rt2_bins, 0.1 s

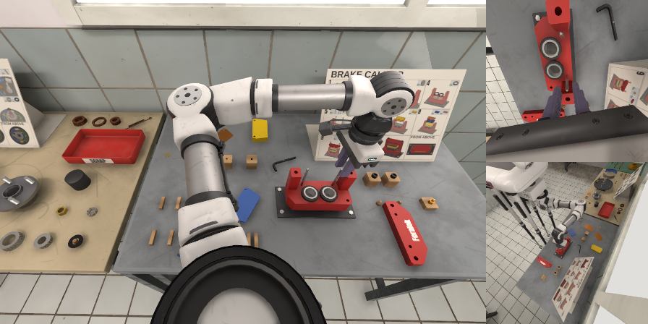R 568 -283 148, 0 0 -100, 100 7 0, 22. Base. Head -3 52. Camera 245 -4 604, 62 -3 -79, -5 -100 0

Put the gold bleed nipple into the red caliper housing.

0 128 133 133 128 128 143 197 128 128 128 128 128
